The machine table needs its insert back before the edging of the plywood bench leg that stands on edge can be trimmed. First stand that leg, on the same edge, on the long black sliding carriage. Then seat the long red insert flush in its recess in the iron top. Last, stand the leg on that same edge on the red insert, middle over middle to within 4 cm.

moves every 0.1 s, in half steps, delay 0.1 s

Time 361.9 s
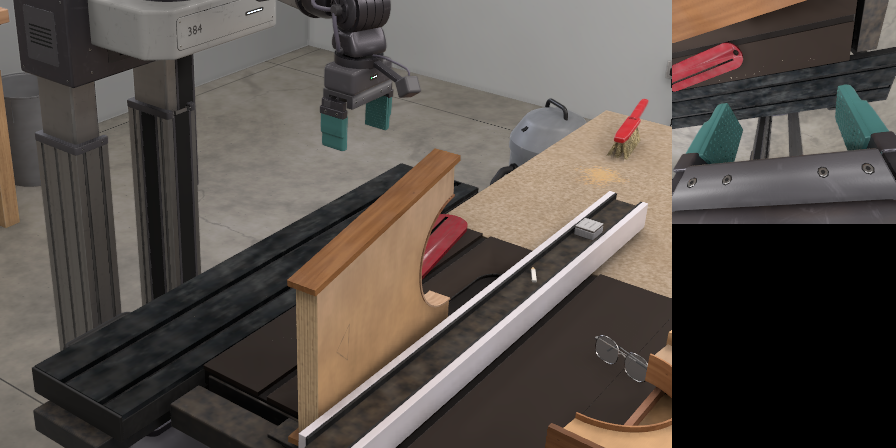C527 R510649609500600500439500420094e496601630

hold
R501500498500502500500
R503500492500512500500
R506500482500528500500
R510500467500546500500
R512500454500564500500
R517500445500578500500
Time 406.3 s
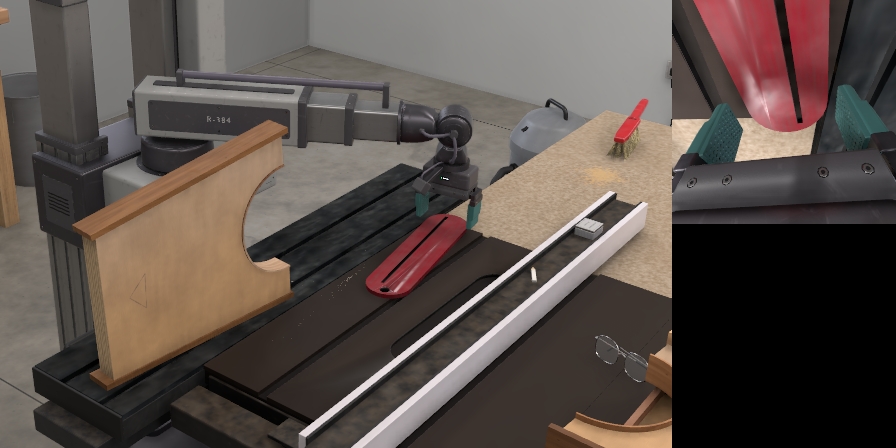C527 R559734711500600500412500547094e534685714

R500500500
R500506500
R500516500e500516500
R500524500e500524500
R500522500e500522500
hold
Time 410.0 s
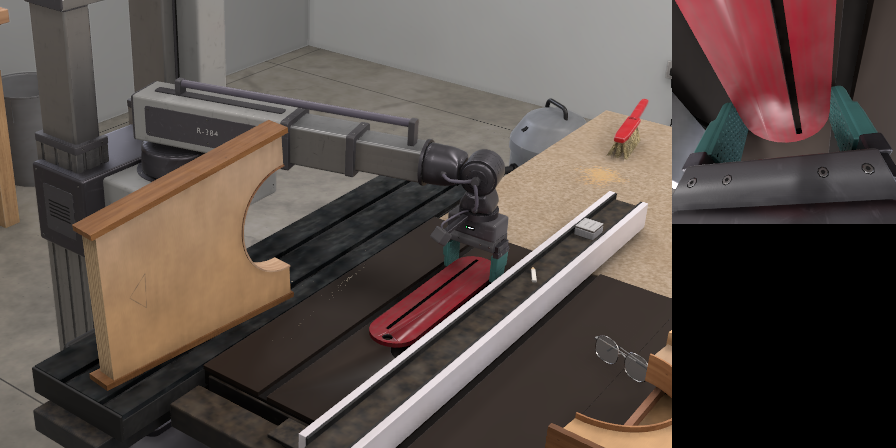C527 R568738666500600501420500560082e545689674

R504500478
hold
hold
hold
hold
R499500502500500500512
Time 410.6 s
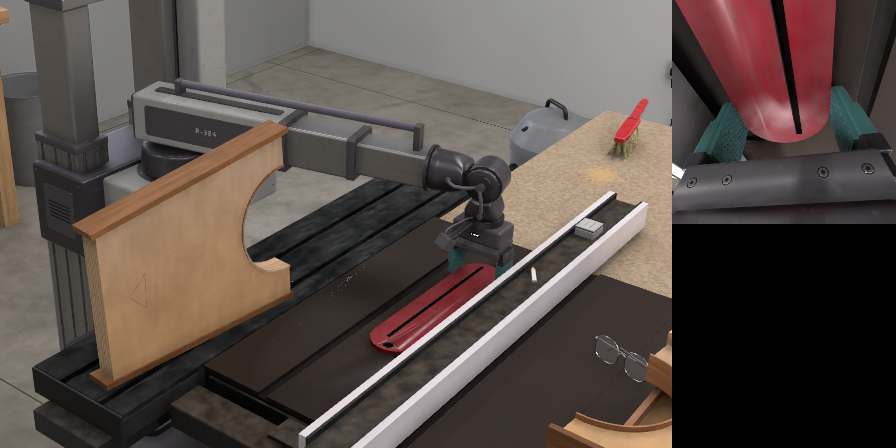C527 R569738662500600500420500561082e546689672

hold
hold
hold
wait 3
R500498500
R500496500
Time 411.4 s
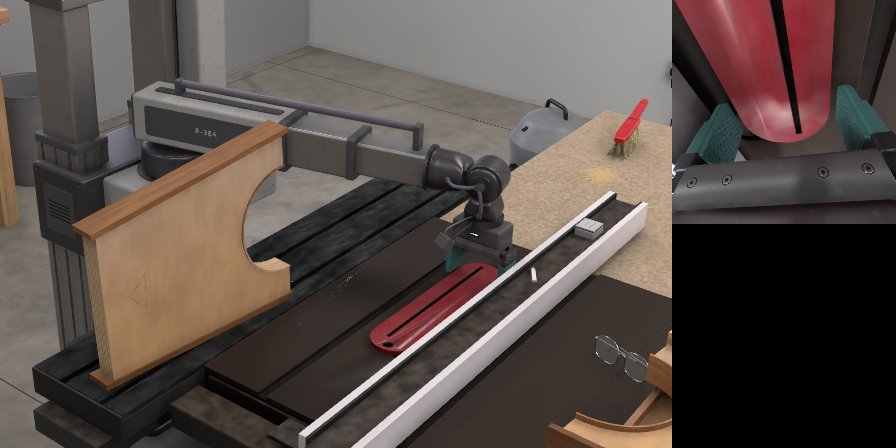C527 R569738662500600500421500561094e546689672

hold
hold
hold
R500500500493500492500
R497498500488500486485
R487498500488500486500
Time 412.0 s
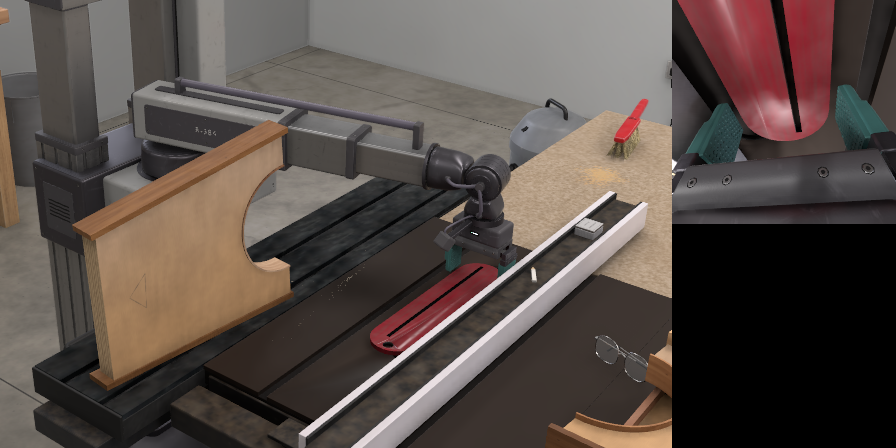C527 R569737662503600498421503561094e544689674

R477498497493500492470
R464500485
R453500472498500499460
R442500454
R433500439500500497500
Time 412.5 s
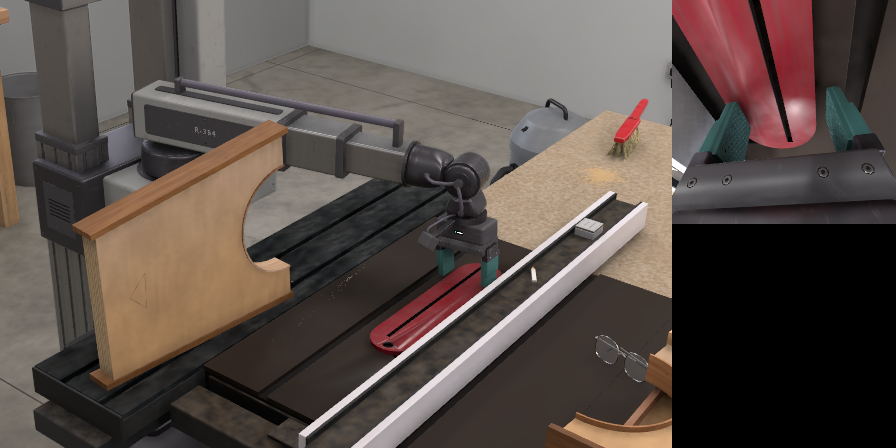C527 R560737657508599493421511560063e533689672

R433500429498500496500
R438500426
R449498434495500496500
R460498447494500495500
R477498470
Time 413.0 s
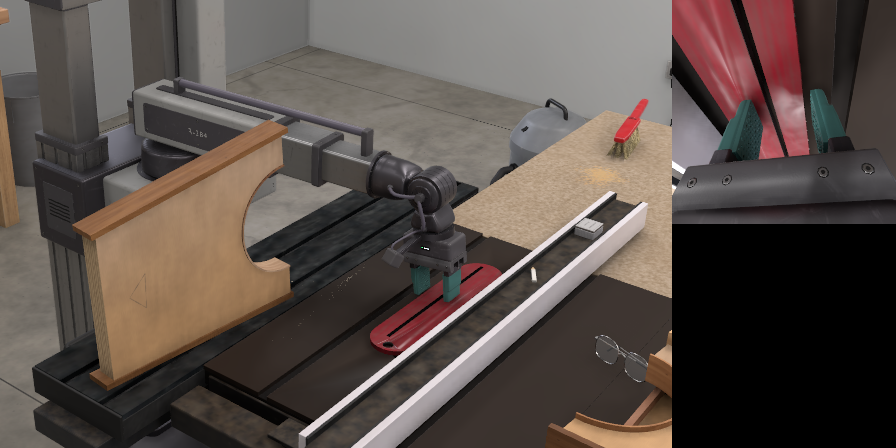C527 R546737642512599491421515560050e520689660

hold
hold
hold
hold
R504500498
R508500496
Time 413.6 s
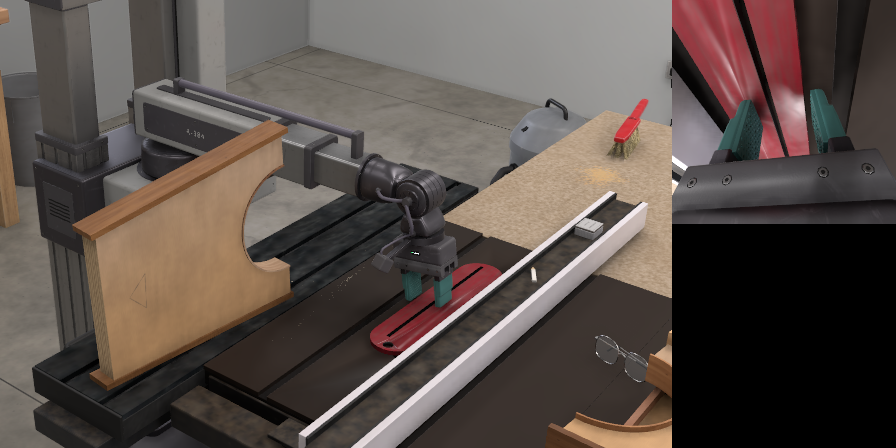C527 R545737640512599490421516560050e519689659

R510500493
R510500493
R509500492
R512500491
R512500491500500497500
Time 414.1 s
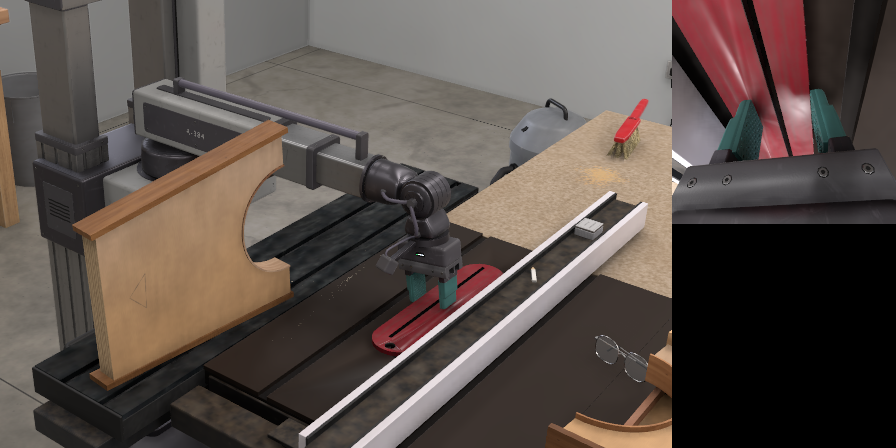C527 R547737638512599490421516560050e521689658

R512498491496500495500
R509496492494500491500
R510496493491500488500
R509494494491500488500
R509494494490500487500
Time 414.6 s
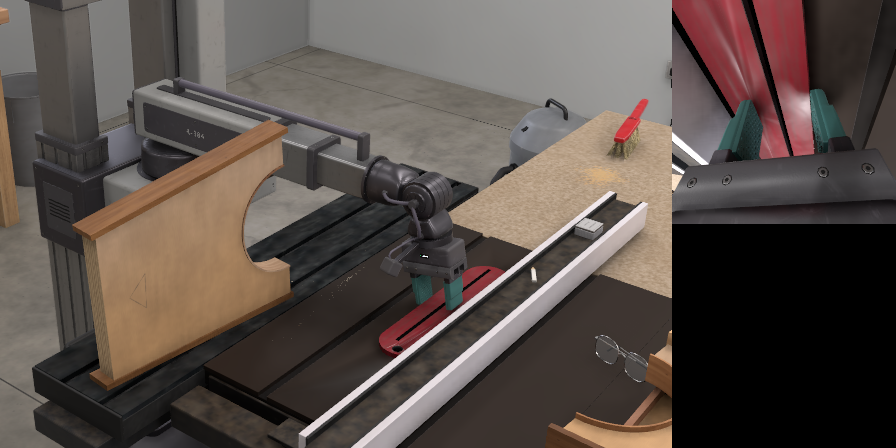C527 R550736636518597486423523559050e520689658

R506494495491500488500
R506494495493500490500
R506496495495500494500
hold
R505500496
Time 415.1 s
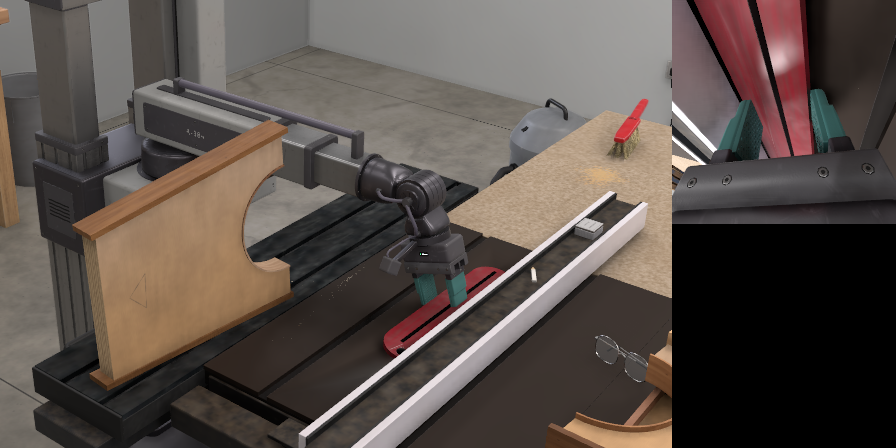C527 R551735635526595480425532557050e519689659

R506502495502500501500
R508504493504500505500
R508504493505500506500
R508506493507500508500
R506504495507500508500
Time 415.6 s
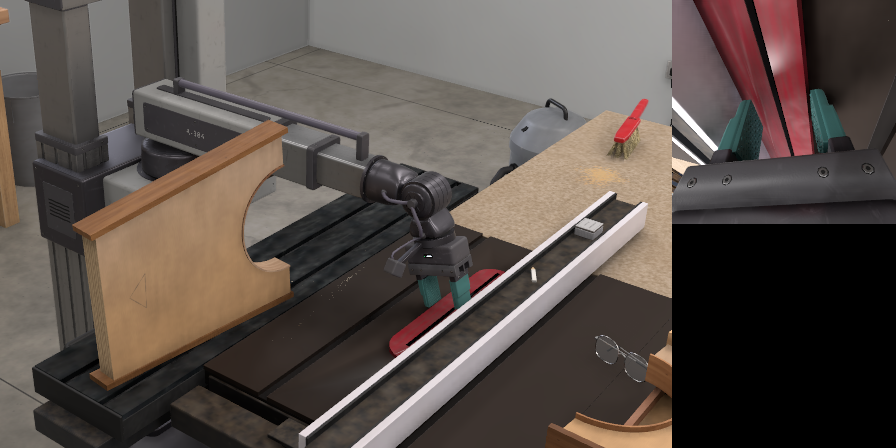C527 R553735634523596483424529558050e522689657

R506504495505500506500
R505502496
hold
hold
hold
